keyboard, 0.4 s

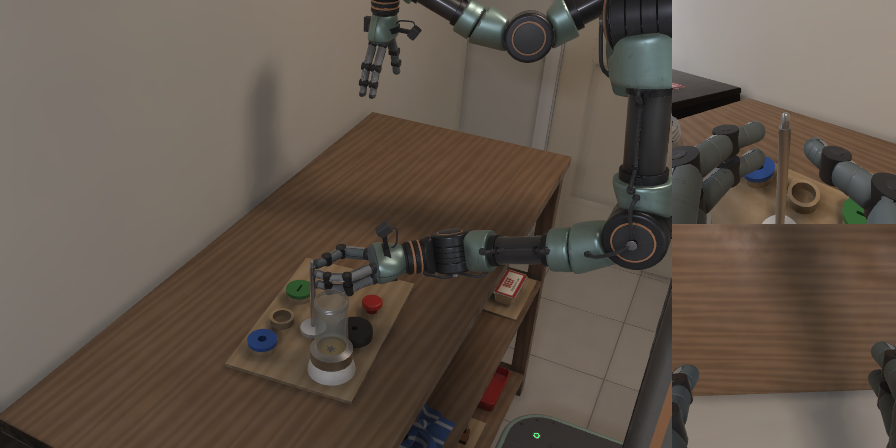R 103 621 1558, 0 100 0, -47 0 -88, 126, tips 0 -75 146, 12 74 147, -12 74 147. L -24 783 1066, -99 11 -11, -11 1 99, 29, tips 0 24 145, 12 -22 147, -12 -22 146. Base. Camera 928, 0 54 84, 100 0 0

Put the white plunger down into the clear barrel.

L> a5 f1 s1 x8 thumb 0 -4 -1 index 0 5 -1 middle 0 4 -1
